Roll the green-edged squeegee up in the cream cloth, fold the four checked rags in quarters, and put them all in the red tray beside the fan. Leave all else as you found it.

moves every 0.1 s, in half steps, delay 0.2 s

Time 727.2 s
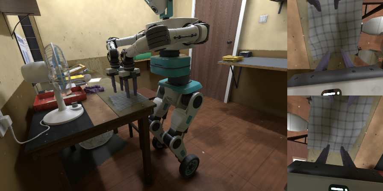C522 R447587489500600500422500438046e431504560 L474586457501600499576500565046e512500395

R502510501 L500510500
R502520501 L500522500
R502524501 L500528500
R502522501 L501526498
R504522501 L502524501
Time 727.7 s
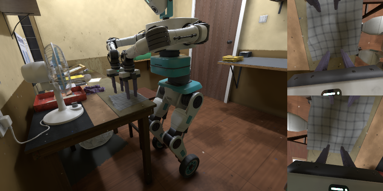C522 R447589489500600500422500438046e431505560 L474588457501600499577500564046e512502395

R502522501 L500524500
R502514501
L500504500
L500500500
hold
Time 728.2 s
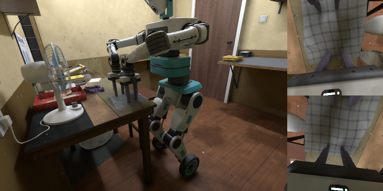C522 R448594489500600500422500438046e431508560 L474594457501600499577500564046e512505396

hold
R498502499 L500504500
R498504499 L500506500
R500506500 L500506500
R500506500 L500506500
R500506500 L500508500
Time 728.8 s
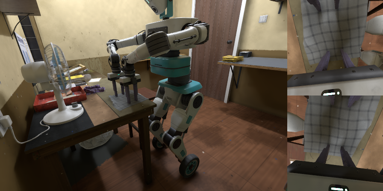C522 R447595489500600500422500438046e431508560 L474595457501600499577500564046e512506396

R500506500
hold
L500506500
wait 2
R500506500498500499495 L500506500500500500495
hold
R500504500
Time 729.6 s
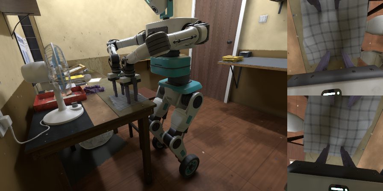C522 R447595489500600500422500438046e431509559 L474595457500600499577500564046e512506396

hold
L500506500500500500495
R500506500500502500495
L500506500500500500495
R500506500500500500495
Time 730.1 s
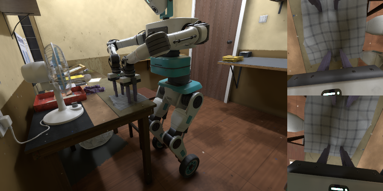C522 R447595489500600500422500438036e431509560 L474595457500600499577500564036e512506396

L501506498500500500495
R499506502500500500495
L501506498501500498495
R499506502500500500495 L501508498
L501508498500500500495
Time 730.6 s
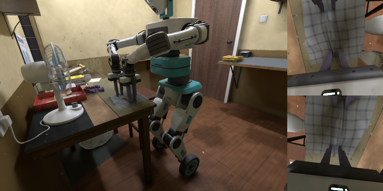C522 R447595489500600500422500438026e431509560 L474595457500600500577500564022e512506396

R500506500500500500495 L501506498
L502506501500500500495
R500508500500500500495
L502506501501500498496
R499506502500500500496
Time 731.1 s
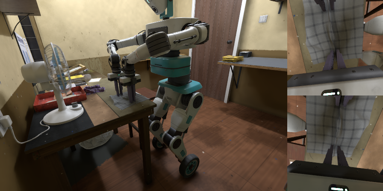C522 R447595489500600500422500438012e431509560 L474595457500600500577500564013e512506395

L500506500500500500497
R500506500500500500497
L503506499500500500497
hold
hold
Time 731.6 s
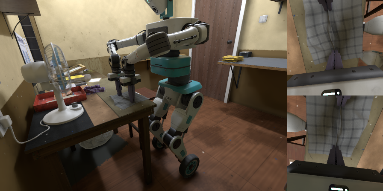C522 R447595489499600500422499438002e431509560 L474595457500600500577500564002e512506396

R499506502501500498497 L500506500501500498504
hold
R499506502500500500500
R499506502500500500504
hold
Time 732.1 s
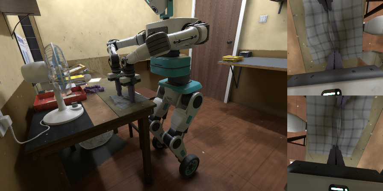C522 R447595489500600500422500438002e431509560 L474595457500600500577500564002e512506396

hold
R500508500
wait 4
R501500503 L502500501
R501492503 L502492501
R502480501 L502480501
R504470501500502500500 L502470501
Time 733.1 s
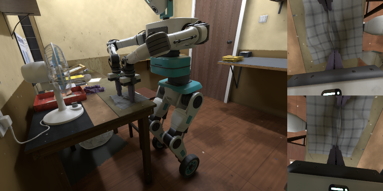C522 R448595489500600500422500438002e431509560 L474595457500600500577500564002e512506396

R511464506501504498500 L506464502501504498500
R519462512501506496500 L509460505501508496500
R524460516503508497500 L511460506501512496500
R525458518503510497500 L512458507503514497500
R527458519504510495500 L514458508504512495500
